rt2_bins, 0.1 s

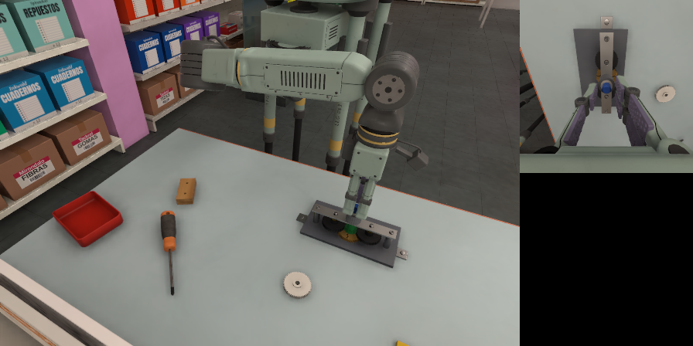R 541 352 101, 0 0 -100, 99 13 0, 29. Base. Camera 1002 440 520, -64 -45 -63, -57 82 0

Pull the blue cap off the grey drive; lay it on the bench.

0 128 128 128 128 128 128 194 128 128 128
